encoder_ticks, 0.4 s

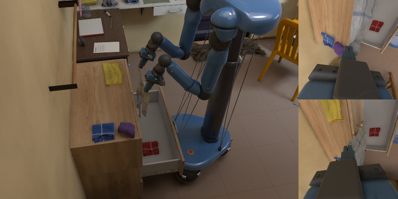R joints -27 2 135 -13 -113 109, 441 -83 1005, 45 0 -89, -89 0 -45, 2. L joints -18 -2 138 -9 -110 -77, 440 135 997, 46 0 -89, -89 0 -46, 1. Torso joints 691. Base. Camera 643 1333 2124, -13 -70 -71, -98 17 1
1742,2075,3589,1903,763,3291,2,1848,2026,3619,1949,799,1170,1,691,0,0,2048

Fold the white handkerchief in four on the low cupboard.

1788,2144,3487,1941,760,3270,5,1882,2105,3516,1975,784,1152,2,691,0,0,2048
